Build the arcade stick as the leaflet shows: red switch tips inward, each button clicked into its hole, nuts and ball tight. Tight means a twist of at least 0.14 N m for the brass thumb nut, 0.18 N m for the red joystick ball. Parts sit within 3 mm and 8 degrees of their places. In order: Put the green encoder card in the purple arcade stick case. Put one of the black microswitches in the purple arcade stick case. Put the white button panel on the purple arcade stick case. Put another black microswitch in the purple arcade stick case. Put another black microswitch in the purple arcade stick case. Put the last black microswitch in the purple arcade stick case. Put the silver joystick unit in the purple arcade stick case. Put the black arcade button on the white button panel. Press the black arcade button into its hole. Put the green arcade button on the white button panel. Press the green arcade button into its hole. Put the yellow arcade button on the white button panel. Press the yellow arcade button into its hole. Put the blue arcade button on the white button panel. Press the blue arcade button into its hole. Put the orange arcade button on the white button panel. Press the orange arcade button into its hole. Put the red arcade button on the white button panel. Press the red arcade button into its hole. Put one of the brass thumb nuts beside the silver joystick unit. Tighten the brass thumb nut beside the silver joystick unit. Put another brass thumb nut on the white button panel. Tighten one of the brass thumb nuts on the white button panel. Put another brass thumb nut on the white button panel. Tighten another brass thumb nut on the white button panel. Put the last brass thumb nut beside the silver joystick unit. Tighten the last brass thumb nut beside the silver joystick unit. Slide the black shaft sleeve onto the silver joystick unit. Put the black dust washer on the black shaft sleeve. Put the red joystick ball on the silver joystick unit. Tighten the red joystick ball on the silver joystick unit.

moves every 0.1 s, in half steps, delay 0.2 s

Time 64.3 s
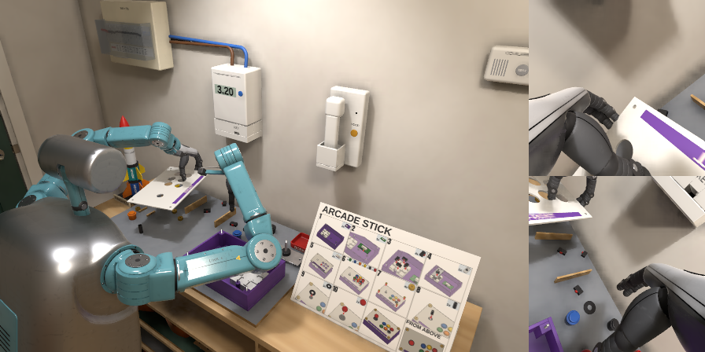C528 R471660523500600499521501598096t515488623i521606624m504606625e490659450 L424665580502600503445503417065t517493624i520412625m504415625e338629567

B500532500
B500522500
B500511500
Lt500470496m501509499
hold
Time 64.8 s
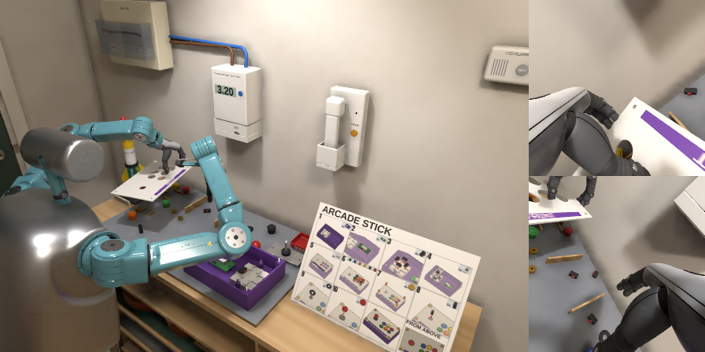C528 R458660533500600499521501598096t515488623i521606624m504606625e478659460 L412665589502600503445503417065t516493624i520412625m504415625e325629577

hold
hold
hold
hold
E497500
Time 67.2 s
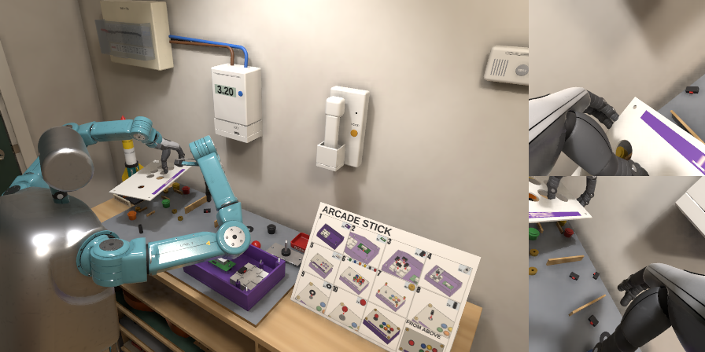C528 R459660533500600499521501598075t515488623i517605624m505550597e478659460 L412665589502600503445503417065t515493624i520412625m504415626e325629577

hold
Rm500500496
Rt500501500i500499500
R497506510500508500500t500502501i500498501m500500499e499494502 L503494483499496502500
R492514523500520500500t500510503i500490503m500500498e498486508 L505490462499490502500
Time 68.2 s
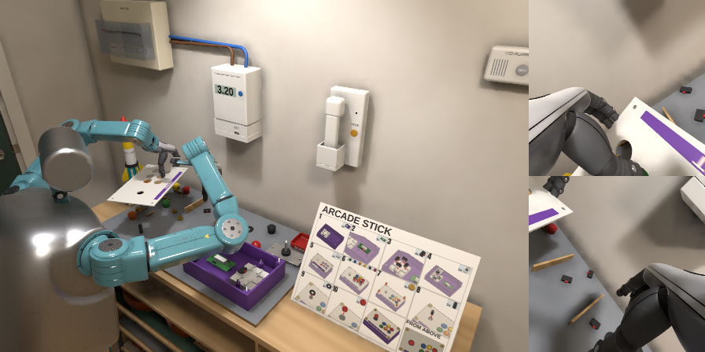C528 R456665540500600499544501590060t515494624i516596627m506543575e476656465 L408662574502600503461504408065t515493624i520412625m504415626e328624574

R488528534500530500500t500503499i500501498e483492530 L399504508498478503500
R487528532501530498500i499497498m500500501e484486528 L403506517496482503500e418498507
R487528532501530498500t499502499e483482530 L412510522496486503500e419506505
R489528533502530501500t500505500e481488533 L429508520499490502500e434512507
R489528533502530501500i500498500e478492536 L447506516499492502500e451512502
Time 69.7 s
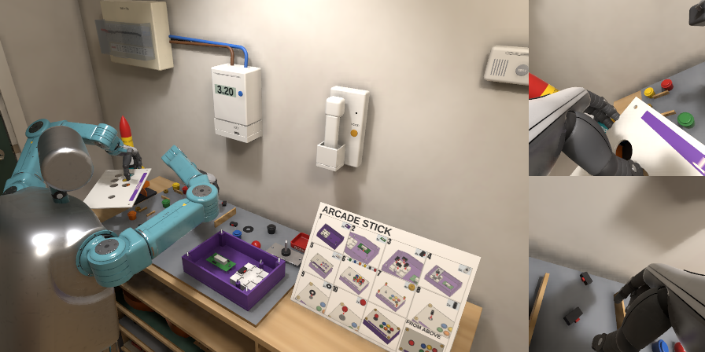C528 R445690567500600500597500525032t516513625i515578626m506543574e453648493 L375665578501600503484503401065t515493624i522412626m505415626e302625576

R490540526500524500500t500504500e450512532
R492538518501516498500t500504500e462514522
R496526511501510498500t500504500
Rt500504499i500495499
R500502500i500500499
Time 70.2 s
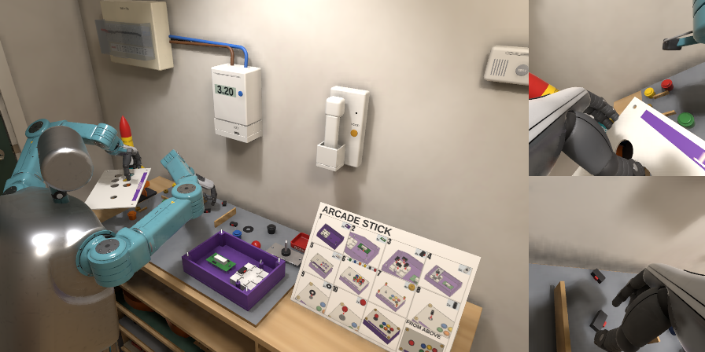C528 R443698572500600499600500508025t516518625i515573626m506543574e441652501 L375665578501600503484503401065t517494625i520412625m503415625e302625576

Rt499502500 Lt500469496
hold
R501510498
R503522495502498501500i500500501
R505526496
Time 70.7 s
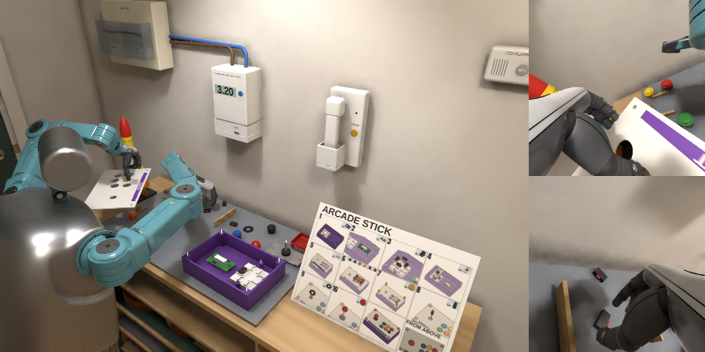C528 R443700572500600500600500508022t515521624i515573625m506543574e442652501 L375665578501600503484503401065t516494625i520412625m503415625e302625576

R503522499
R500514500
R498506499
hold
Rt500501500i499498500
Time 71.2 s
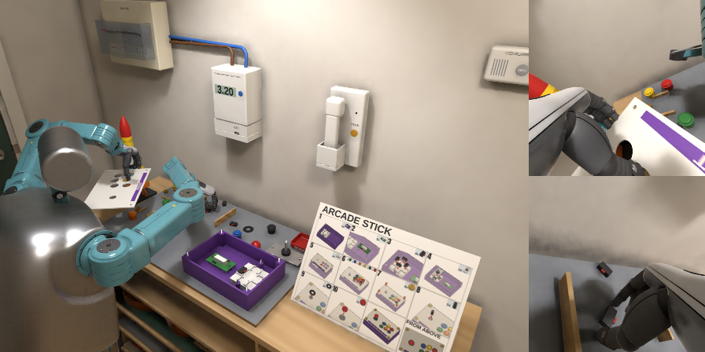C528 R444704572500600501600500509022t515521625i516573626m506543574e443655500 L375665578501600503484503401065t516494625i520412625m503415625e302625576

R500502500t500505500i499494500
Rt500505500
Rt500505500i500492500
Rt500505500i501491499
Rt500505500i501491499
Rt500500499i500495499 Lt500469496i501519499m501508499
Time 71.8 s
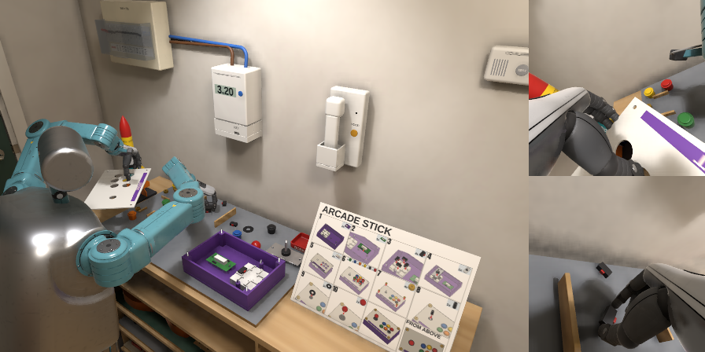C528 R444704572500600501600499509014t515527625i515568626m506543574e443655500 L375665578501600503484503401065t516494625i520412625m503415625e302625576

Rt500504499i501491498m500500499
Rt501509498i502487497m500500497
Rt501513497i502485496
Rm500500497
Rt501513497m500500497
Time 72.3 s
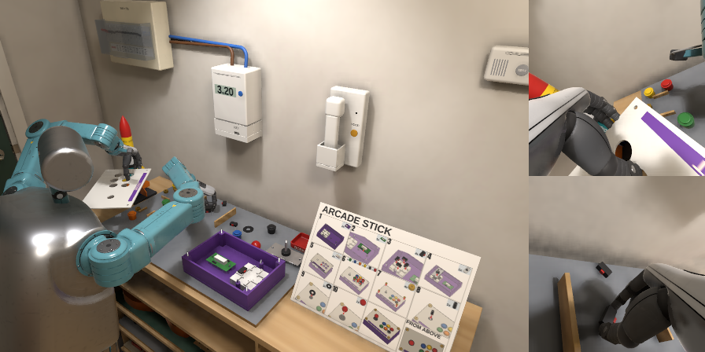C528 R444704572500600501600500509012t515528624i515566626m506543572e443655500 L375665578501600503484503401065t514493624i522412625m504415625e302625576

Rm500500497 Lt504470496m500509499
Rm500500497
hold
Rm500500497
R499484497
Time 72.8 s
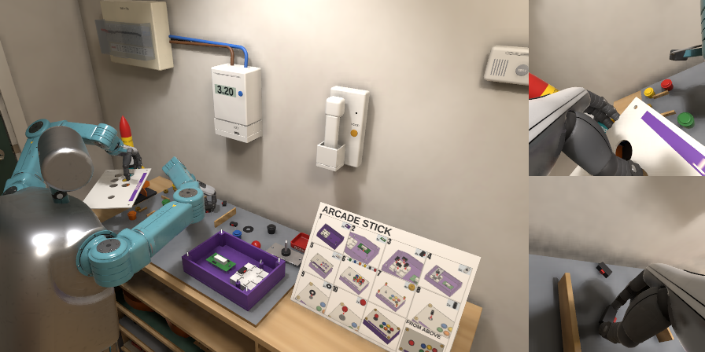C528 R444704572500600501600500509011t515528624i515566626m506544568e443655500 L375665578501600503484503401065t515494625i522412625m504415625e302625576

R502460492499502502500m500500497
R518448469500508500500e531466481
R535456435500514500500e559454460
R547468412500520500500t501512497m500501498e571444443
R550472402499522502500e566438436
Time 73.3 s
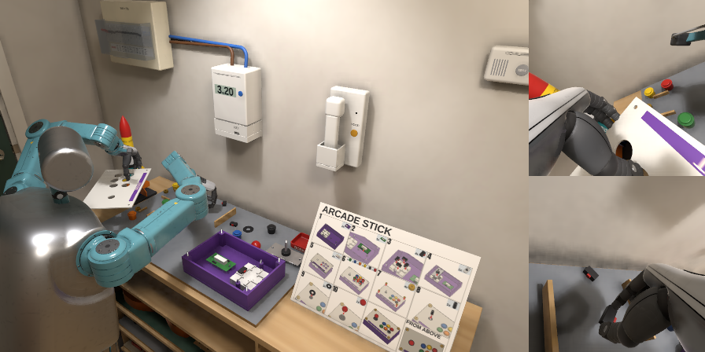C528 R448695565500600501600500504011t515528624i515566626m507544564e450649496 L375665578501600503484503401065t515494625i522412625m504415625e302625576

R551478400497522501500e557436431
R551482400497524501500e547434428
R551486400497524501500e538432425
R551486400497524501500e531434424 Lt504469496i498519499
R552486399497524501500e525442418
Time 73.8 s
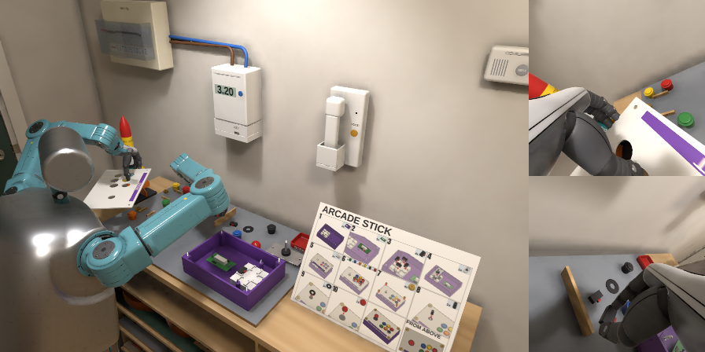C528 R461690539500600501599500483012t515528624i515566626m507545563e465632477 L375665578501600503484503401065t515494625i522412625m504415625e302626576

R552486399499524502500e528464417
R551490400499524502500
R553494401497522501500
R551496400498522499500
R550502399498524499500
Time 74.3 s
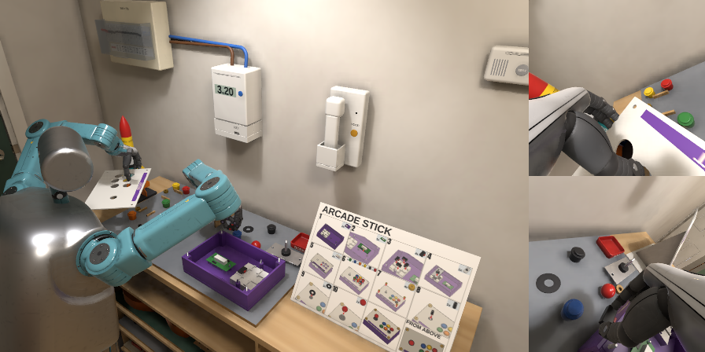C528 R477687510500600501592500461012t515528624i515566626m507545563e473624454 L375665578501600503484503401065t517493625i520412625m504415625e302625576

R551506400497524501500e518514411 Lt501470495
R552508403499522502500e513518408
R547512407500520500500e509528415
R544516414498520499500e505532425
R533524438498516499500e504530445
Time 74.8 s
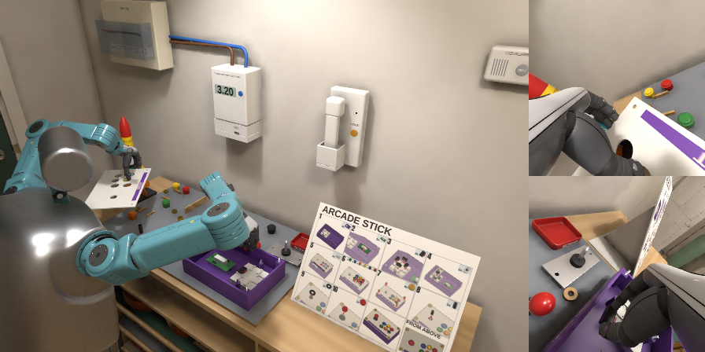C528 R489688486499600501583501445012t515528624i515566626m507545563e478630429 L375665578501600503484503401065t517493625i520412625m504414625e302625576

R521528463e502520469 Lt500471496i500520498
R509524484498504499500
R502510497
hold
R500500500
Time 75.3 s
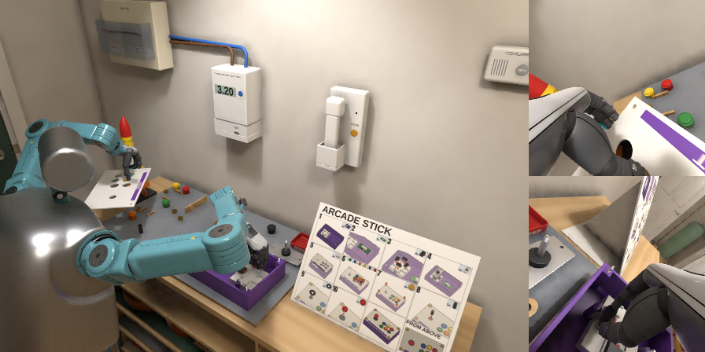C528 R494694477500600500578500438012t515528624i515566626m507545563e479634421 L375665578501600503484503401065t516493624i521412625m504414625e302625576

hold
R499504497
R498508492500502500500
R498506492
hold
hold
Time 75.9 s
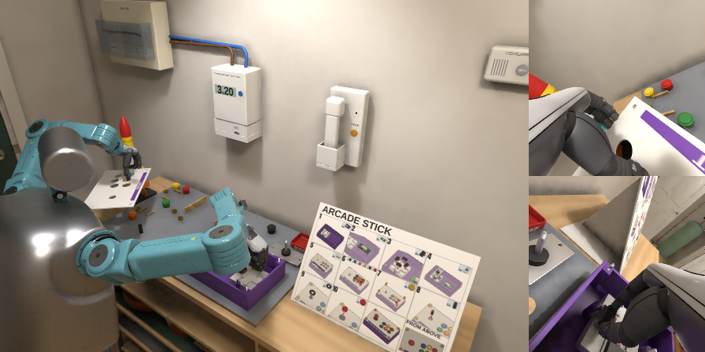C528 R494695476500600500578500437012t515528624i515566626m507545563e479635420 L375665578501600503484503401065t516493624i521412625m504414625e302625576

hold
R500502500500498500500
R500506500
R500508500
hold
hold
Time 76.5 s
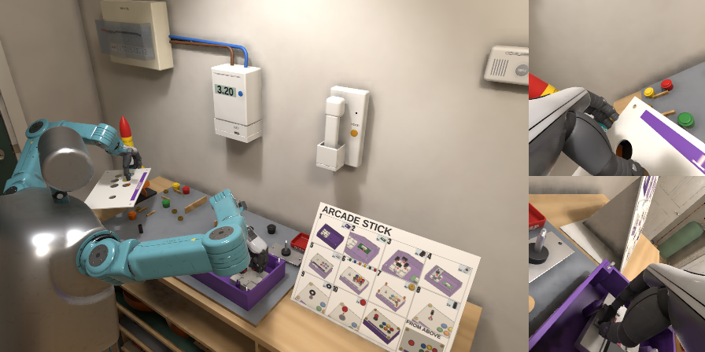C528 R494696476500600500578500438012t515528624i515566626m507545563e479636420 L375665578501600503484503401065t516493624i521412625m504414625e302625576

Rt500509498i502489498
Rt500503499i501496499
Rt500499500i500501500
Rt500499500
Rt500499500i499502500
Rt500498500i500502500
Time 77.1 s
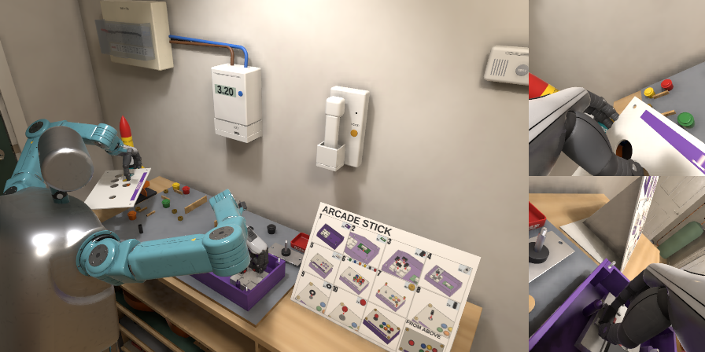C528 R494696476500600500578500438015t515526625i515567626m507545563e479636420 L375665578501600503484503401065t516493624i521412625m504414625e302625576

Rt500495500i500506500m500500502
Rm500499506
Rt500498500i500502499
Rm500500506
Rt500501500m500500506
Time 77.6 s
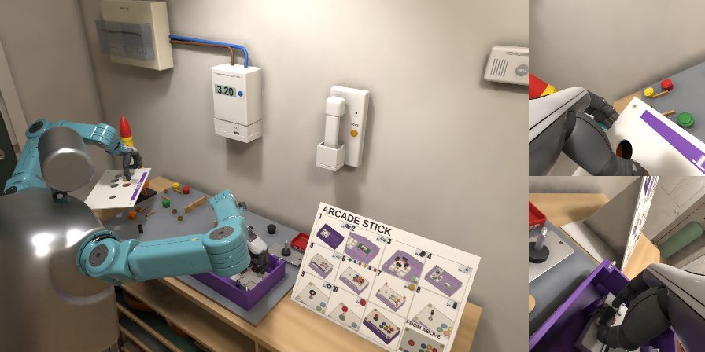C528 R494696476500600500579500438021t515522625i515572626m507544568e479636420 L375665578501600503484503401065t516493624i521412625m504414625e302625576

Ri500499500m500500502
Rm500500502
Rm500500502
hold
R499496502
R499476506500496500500
R497456514500492500500
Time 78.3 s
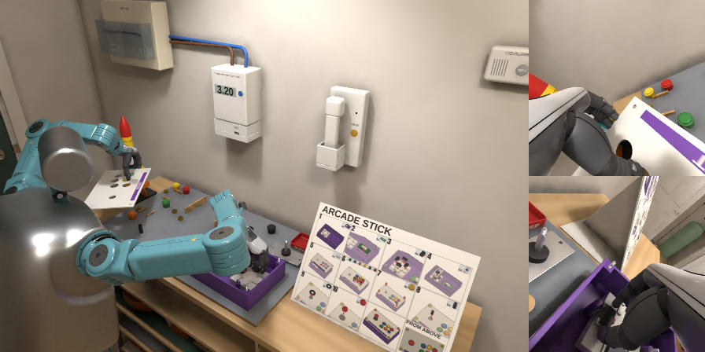C528 R494696476500600500578500438019t515523625i515571625m507543574e479635420 L375665578501600503484503401065t516493624i521412625m504414625e302625576

R490458534499480502500
R483472555496468503500
R480486564495462502500
R479492566496462503500e495474545
R479494566497462501500
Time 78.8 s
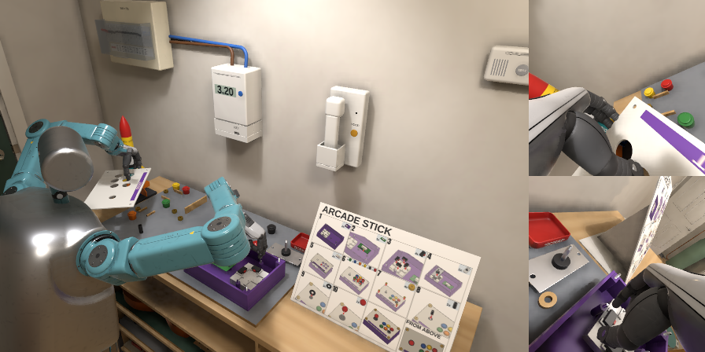C528 R490687488499600497591500460019t515523625i515571625m507543574e479630427 L375665578501600503484503401065t516493624i521412625m504414625e302625576

R479494566497462501500 Lt500470496i500520499
R480498564497462501500
R480498564497462501500
R479500566496462500500
R479500566496462500500t500499500i500501500
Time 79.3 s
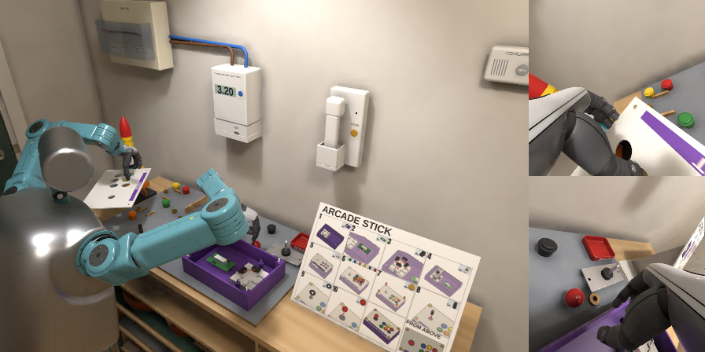C528 R484686506500600493600500494019t515523625i515571625m507543574e477626439 L375665578501600503484503401065t514493624i521412625m504414625e302625576

R479502566498462499500e492494539
R479502566498462499500e489492540
R479502566498462499500e490496538 Lt503470496
R480502564497462501500e491500536
R480502564496462500500e491502536
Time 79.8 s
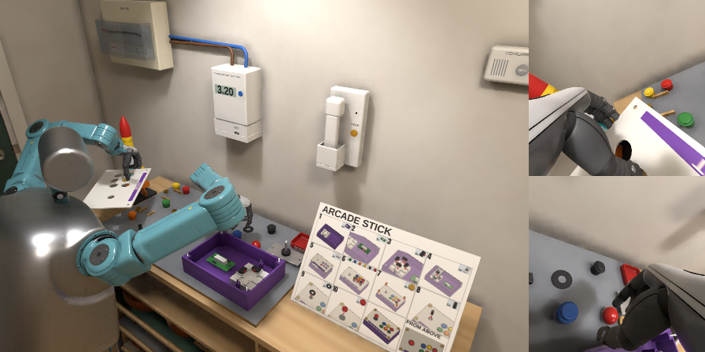C528 R479687522504599490597499526021t515522625i515572625m507543574e474625451 L375665578501600503484503401065t514493624i521412625m504414625e302625576

R480502564497460498500e488500537
R479506566498460499500
R479506566498462499500
R477504565499462497500 Lt504470496m499509499
R478504563499462497500
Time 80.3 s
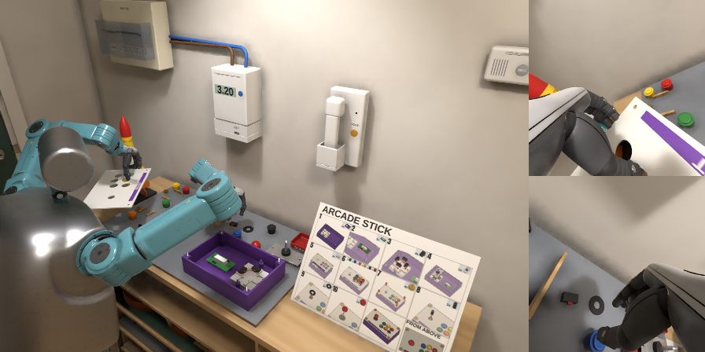C528 R473688541509599488579500561021t515522625i515572625m507543574e471626461 L375665578501600503484503401065t514493624i521412625m504414625e302625576

R478508563497462496500
R480508564497462496500
R478510563499462497500e485512535
R478510563499462497500e481510538
R478508563499462497500
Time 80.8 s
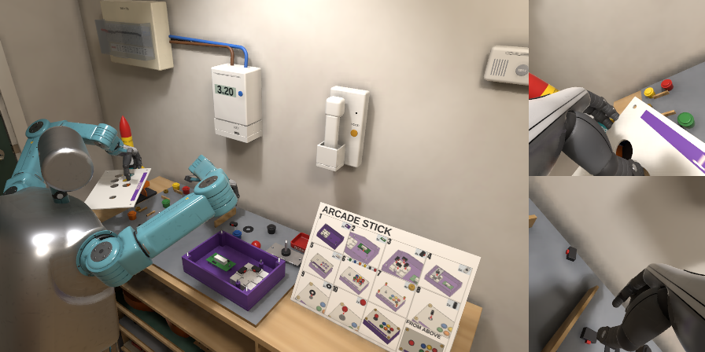C528 R468690557515598490556500583021t515522625i515572625m507543574e468629471 L375665578501600503484503401065t516493625i521412625m503415625e302625576

R479508566499462497500
R479510566500462496500
R478512563500462496500t500499500i500501500
R478516563500462496500
R480522560500462496500
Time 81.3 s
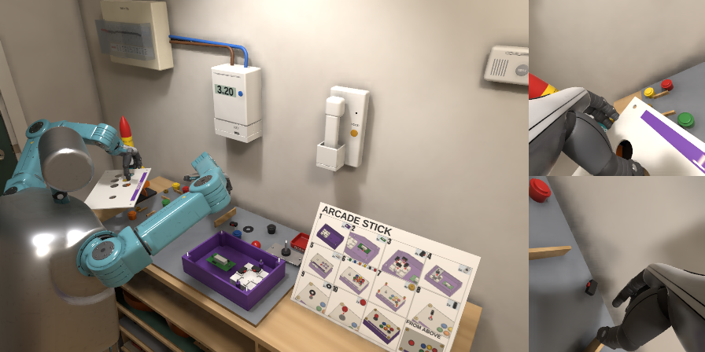C528 R462692574521598495523500597021t515522625i515572625m507543574e462635482 L375665578501600503484503401065t516493625i521412625m503415625e302625576

R486530545501472498500
R492532527501482498500
R495520513
hold
hold
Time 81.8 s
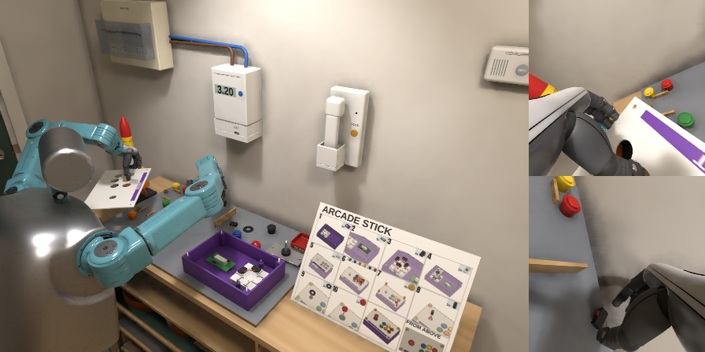C528 R459699585524597499501500600022t515521625i515573625m507544574e457644490 L375665578501600503484503401065t516493625i521412625m503415625e302625576

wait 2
Lt501470496m501509499
R504506500
R508518502500502500500
R508524502
R502524501
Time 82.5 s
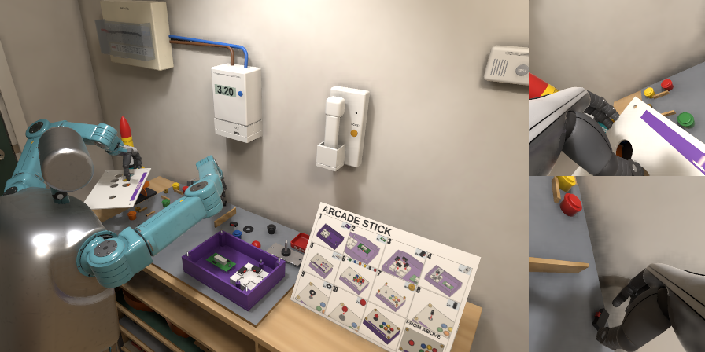C528 R460700585524597500502500600022t515521625i515573625m507544574e457645490 L375665578501600503484503401065t515493625i521412625m504415626e302625576

R500518500e497500501
Re496496503
hold
hold
Rt500506500i500495500
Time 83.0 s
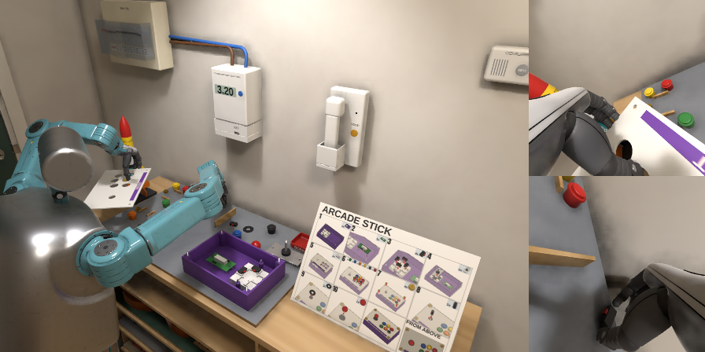C528 R460704585524597499502500600022t515521624i515573625m507544574e456646490 L375665578501600503484503401065t515493625i521412625m504415626e302625576

hold
Ri500495500
Rt501506500i500495500
Rt501506500i500494500
Rt501506500i501494500
R500502500t501502499i501497499
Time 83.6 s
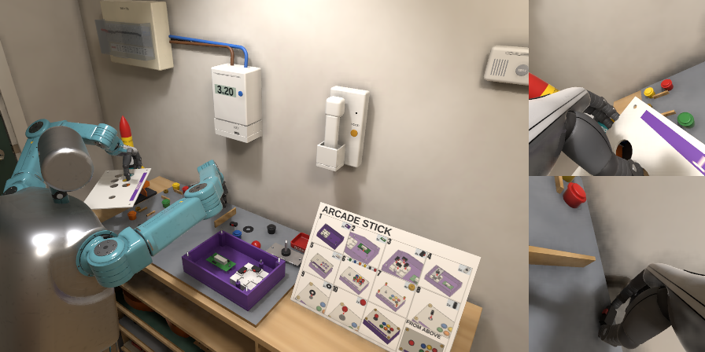C528 R460704585524597499502500600015t514526625i515568626m507543574e456645490 L375665578501600503484503401065t515493625i521412625m504415626e302625576

Rt501506498i501493498m500500499
Rt501510497i502488497m500500497
Rt501512497i502485496
Rm500500497
Ri502486496m500500497
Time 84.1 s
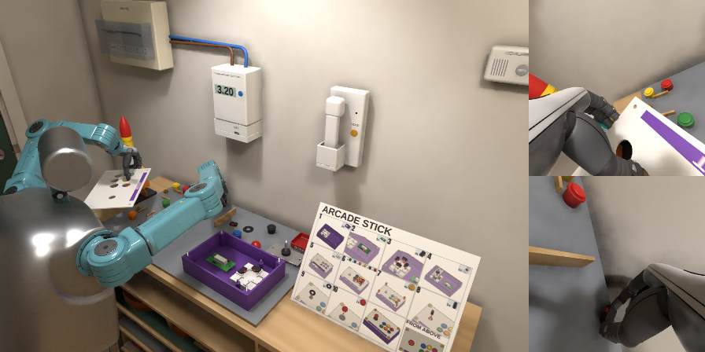C528 R460704586524597500502500600011t515529624i515567626m507544571e456646490 L375665578501600503484503401065t515493625i521412625m504415626e302625576

Rm500500497
Rm500500497
hold
R500488496m500500497
R500464491500504500500
R506450478500514500500t500509497i501488497m500500497 Lt503470496
R509460452500526500500t500506499i501492499m500501498
